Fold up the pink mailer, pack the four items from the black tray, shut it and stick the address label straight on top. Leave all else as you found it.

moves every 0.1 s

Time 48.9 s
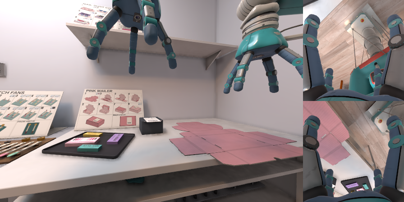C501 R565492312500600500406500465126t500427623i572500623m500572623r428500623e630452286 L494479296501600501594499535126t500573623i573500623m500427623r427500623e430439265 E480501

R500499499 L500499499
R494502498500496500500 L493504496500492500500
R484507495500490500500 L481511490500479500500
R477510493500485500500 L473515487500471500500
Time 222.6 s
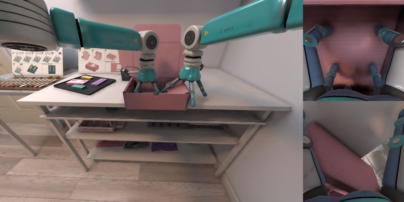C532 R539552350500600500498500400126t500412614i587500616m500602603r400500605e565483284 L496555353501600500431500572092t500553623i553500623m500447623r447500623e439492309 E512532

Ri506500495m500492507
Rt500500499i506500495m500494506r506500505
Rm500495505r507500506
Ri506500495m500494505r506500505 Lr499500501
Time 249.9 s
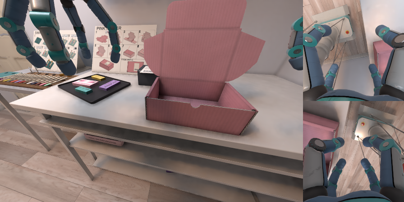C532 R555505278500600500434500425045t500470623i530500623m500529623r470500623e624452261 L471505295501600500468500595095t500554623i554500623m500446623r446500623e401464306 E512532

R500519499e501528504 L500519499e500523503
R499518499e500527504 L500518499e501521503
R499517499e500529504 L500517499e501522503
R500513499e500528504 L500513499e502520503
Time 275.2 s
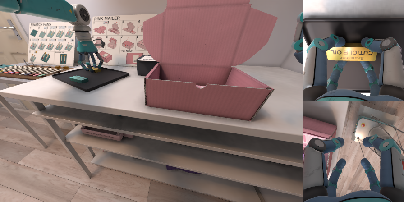C532 R555503278500600500434500425045t500470623i530500623m500529623r470500623e624457263 L424533383500600500597500524039t500526622i527500622m500474622r473500622e412475311 E512532

Lt500486494m500520491r519500492
hold
hold
L498485498
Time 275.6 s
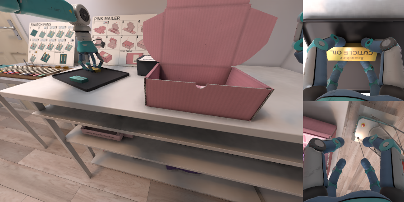C532 R555503278500600500434500425045t500470623i530500623m500529623r470500623e624457263 L424533383500600500597500524039t500526622i527500622m500474622r474500622e412475311 E512532

L499467498499501500500
L504453496500507500500
L511453491500514500500
L523466480500519500500
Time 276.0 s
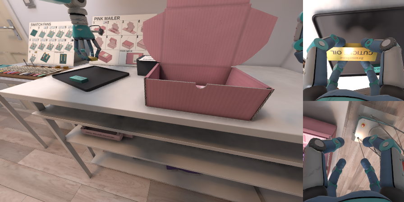C532 R555503278500600500434500425045t500470623i530500623m500529623r470500623e624457263 L426517381500600500599500514039t500526622i527500622m500474622r474500622e409467311 E512532

L535481469500521500500
L542489462499522500500
L546489460499523499500
L547490458499524499500
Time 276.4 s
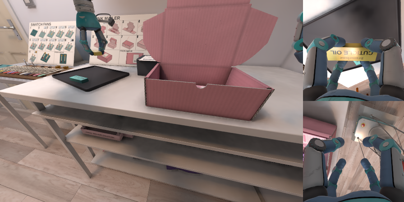C532 R555503278500600500434500425045t500470623i530500623m500529623r470500623e624457263 L443510367500600500598500481039t500526622i527500622m500474622r474500622e402464308 E512532

L546491456500524500500
L544492453500524500500
L541495451499524499500
L539497450499524499500
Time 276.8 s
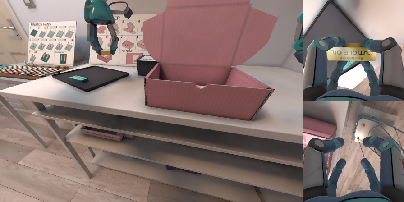C532 R555503278500600500434500425045t500470623i530500623m500529623r470500623e624457263 L462508348500600501585501448039t500526622i527500622m500474622r474500622e402464308 E512532

L539497449499524500500
L540496449499524500500
L540497450499524499500
L545497459500519499500
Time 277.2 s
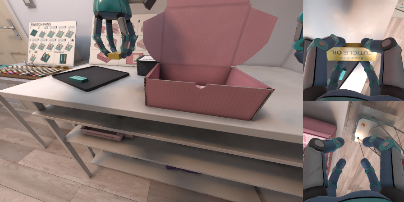C532 R555503278500600500434500425045t500470623i530500623m500529623r470500623e624457263 L480507326500600500561500421039t500526622i527500622m500474622r474500622e410464311 E512532

L552498472500511500500
L559498484500505500500
L562499490
L562499492
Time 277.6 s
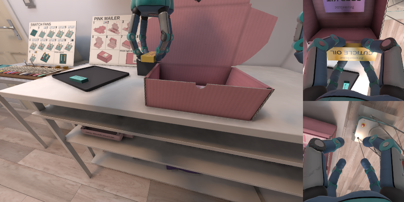C532 R555503278500600500434500425045t500470623i530500623m500529623r470500623e624457263 L504507318500600500552500415039t500526622i527500622m500474622r474500622e433464314 E512532

L563499492
L560502493
L555506493i480501491m501520491r519501492
L545513494i480501491m501520491r519501492
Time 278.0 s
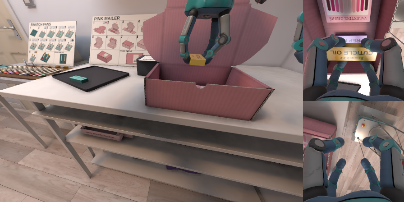C532 R555503278500600500434500425045t500470623i530500623m500529623r470500623e624457263 L530509315499600499552500415039t500526622i527500622m500474622r474500622e459463310 E512532

L536520495i480501491m501520491r519501492
L523530497i480501491m501520491r519501492
L509538498i480501491m501520491r519501492
L501533499i480501491m501520491r519501492
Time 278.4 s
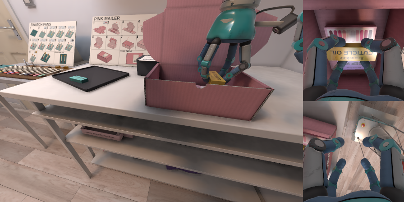C532 R555503278500600500434500425045t500470623i530500623m500529623r470500623e624457263 L541521314500600500552500415039t500526622i527500622m500474622r474500622e469469305 E512532

L499520499i480501491m501520491r519501492
L500511499i480501491m502520491r519501492
L499508499i480501491m502520491r519501492
L499505499i480501491m502520491r519501492
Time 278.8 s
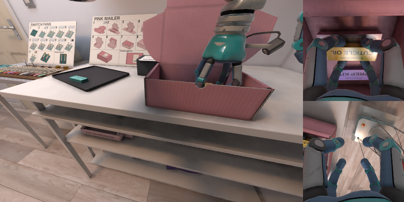C532 R555503278500600500434500425045t500470623i530500623m500529623r470500623e624457263 L541529314500600500552500415039t500526622i527500622m500474622r474500622e469473305 E512532

Li480501491m502520491r519501492
Li480501492m502520492r519501492
Li480501492m502520492r519501492
L500499500t500487495i482501493m502518493r517501493
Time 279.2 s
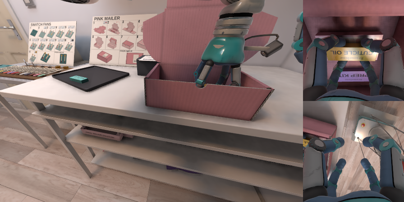C532 R555503278500600500434500425045t500470623i530500623m500529623r470500623e624457263 L541529314500600500552500415039t500526622i527500622m500474622r474500622e469474305 E512532

Lt500494498i491501497m501508497r508501497
Lt500501500i501500500m500499500r499500500
Lt500502500i502500500m500498500r499500500
Lt500503500i502500500m500498500r498500500
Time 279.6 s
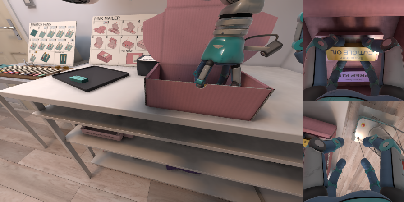C532 R555503278500600500434500425045t500470623i530500623m500529623r470500623e624457263 L541530314500600500552500415043t500528622i529500622m500472623r471500622e469474305 E512532

Lt500503500i503500500m500497500r497500500
Lt500508500i508500500m500491500r492500500
Lt500508500i510500500m500489500r491500500
Li510500501m500490501r494500501
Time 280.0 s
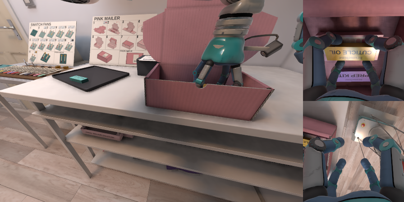C532 R555503278500600500434500425045t500470623i530500623m500529623r470500623e624457263 L541529314500600500552500415057t500536623i535500622m500465623r465500623e469474305 E512532

Li508500501m500493501
L500498499
L500489499m500497500
L500475500m500499500
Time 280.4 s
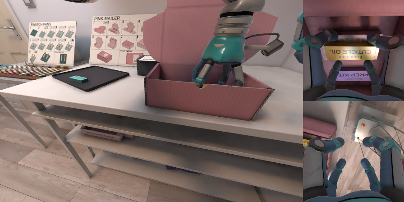C532 R555503278500600500434500425045t500470623i530500623m500529623r470500623e624457263 L541528314500600500552500415066t500538623i542500623m500459623r462500623e469473305 E512532

L500475500t500500501i497500500m500502500
Li495500500m500503500
Lm500503500
L500499499
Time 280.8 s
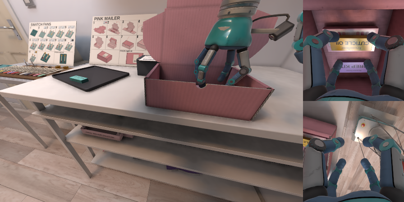C532 R555503278500600500434500425045t500470623i530500623m500529623r470500623e624457263 L541522315500600500552500415064t500538623i539500623m500461623r462500623e469470305 E512532

L500498498t500502500i501500500m500499500r498500500
L496483499t500506500i506500500m500494500r493500500
L491462501
L473462504e475485512
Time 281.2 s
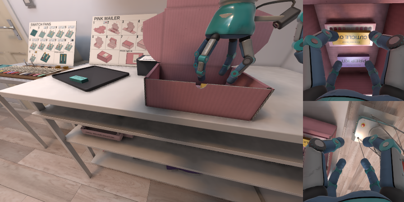C532 R555503278500600500434500425045t500470623i530500623m500529623r470500623e624457263 L539515315500600500552500415072t500543624i542500623m500457623r457500623e467466306 E512532

L452479507
L439493509
L436495509
L437494508
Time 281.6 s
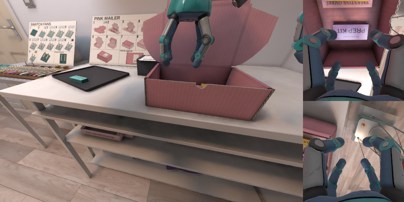C532 R555503278500600500434500425045t500470623i530500623m500529623r470500623e624457263 L519509317501600500552500415075t500544623i544500623m500456623r455500623e444465313 E512532

L437494508
L438496510499497501500
L440497512499492501500
L443500516500483500500
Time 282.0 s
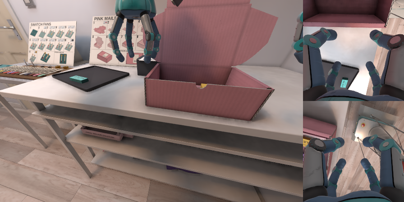C532 R555503278500600500434500425045t500470623i530500623m500529623r470500623e624457263 L492508322500600500555500417075t500544623i544500623m500456623r455500623e418465313 E512532

L446504520500473500500
L448506522500468501500
L449506522500466501500
L449506523500466501500
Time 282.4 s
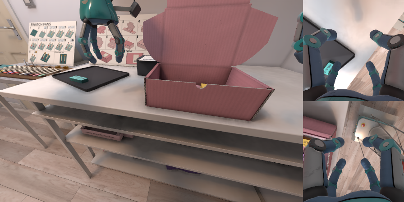C532 R555503278500600500434500425045t500470623i530500623m500529623r470500623e624457263 L466510331500600500587500450075t500544623i544500623m500456623r455500623e398465306 E512532

L449506523500466500500
L449506523500466500500
L449506523500466501500
L449506523500466501500
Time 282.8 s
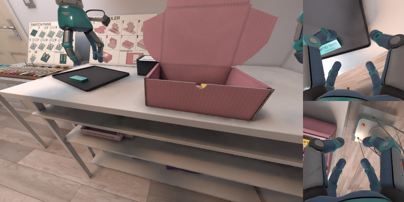C532 R555503278500600500434500425045t500470623i530500623m500529623r470500623e624457263 L444513341500600499600500499075t500544623i544500623m500456623r455500623e386465299 E512532

L449506522501467501500
L464504515501476500500
L485501506
hold
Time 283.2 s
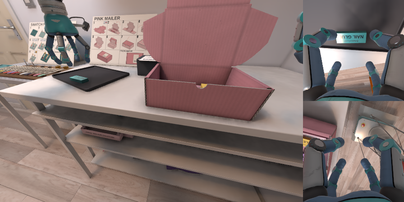C532 R555503278500600500434500425045t500470623i530500623m500529623r470500623e624457263 L429516348501600500594499533075t500544623i544500623m500456623r455500623e380465294 E512532

hold
L497519497500499501500
L495538496500498501500
L496538497
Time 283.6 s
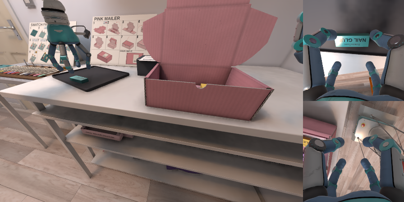C532 R555503278500600500434500425045t500470623i530500623m500529623r470500623e624457263 L428524347499600500594501534075t500544623i544500623m500456623r455500623e379468294 E512532

L499525499
L503512504
L505503510
L507501513
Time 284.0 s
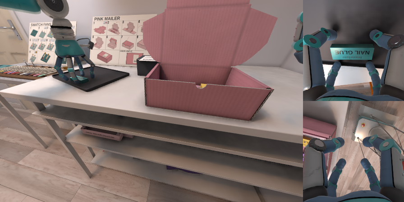C532 R555503278500600500434500425045t500470623i530500623m500529623r470500623e624457263 L428531349499600500594501534076t500544623i544500623m500455623r455500623e381472295 E512532

L506499513
L504503507
L501506502
L500505499
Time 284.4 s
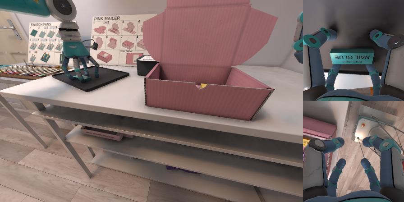C532 R555503278500600500434500425045t500470623i530500623m500529623r470500623e624457263 L430533353500600500594500534076t500544623i544500623m500455623r455500623e384473298 E512532

Lt500501500
Li501500500
hold
Lt500496500i496500501m500504500r504500500
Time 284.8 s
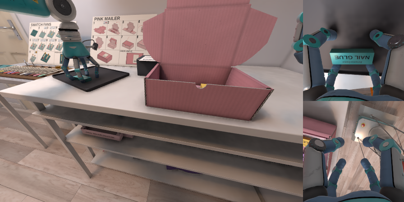C532 R555503278500600500434500425045t500470623i530500623m500529623r470500623e624457263 L430533353500600500594500534076t500544623i544500623m500455623r455500623e384474298 E512532

Lt500488500i488500500m500512500r512500500
hold
L499504498499500500500t500487500i488500500m500512500r512500500
Lt500487500i488500500m500513500r512500500
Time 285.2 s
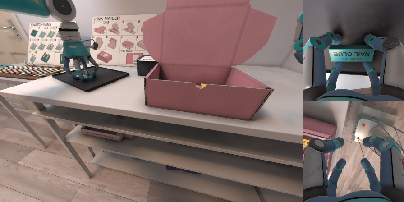C532 R555503278500600500434500425045t500470623i530500623m500529623r470500623e624457263 L430532353500600500594500534052t500532624i533500623m500467623r467500623e384474298 E512532

Lt500487500i488500500m500513500r512500500
Lt500494500i488500500m500512500r512500500
Lt500498499i499500499m500502499r502500499
Lt500491496i491500496m500510496r510500496
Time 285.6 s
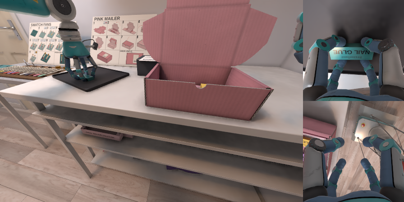C532 R555503278500600500434500425045t500470623i530500623m500529623r470500623e624457263 L430532353500600500594500534040t500526624i527500623m500473624r473500624e384473298 E512532

Lt500485493i483500492m500518491r519500491
Lt500482492i477500490m500524489r524500489
Li478500490
Lm500522490
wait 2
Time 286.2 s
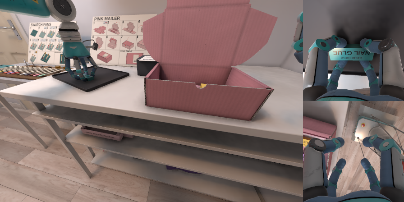C532 R555503278500600500434500425045t500470623i530500623m500529623r470500623e624457263 L431533353501600500594499534036t500524623i525500622m500475622r474500623e384474298 E512532

L498486499
L499469499500501501500
L503454498500509500500
L509453494500519500500
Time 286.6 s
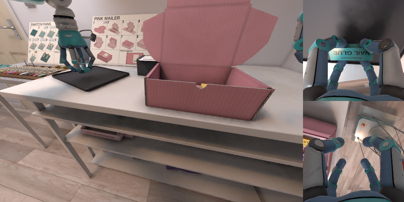C532 R555503278500600500434500425045t500470623i530500623m500529623r470500623e624457263 L431522353500600500596500529036t500524623i525500622m500475622r475500623e384469297 E512532

L525466485500527500500
L543483475500531500500
L553491470499533500500
L554491470499533500500
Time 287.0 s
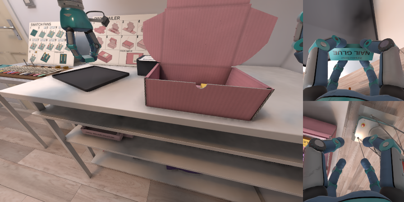C532 R555503278500600500434500425045t500470623i530500623m500529623r470500623e624457263 L447512344500600500599500486036t500524623i525500622m500475622r475500623e389466301 E512532

L553491470500533499500e528498516
L553492469500533499500e529497515
L553492469500532500500
L553492470499532500500
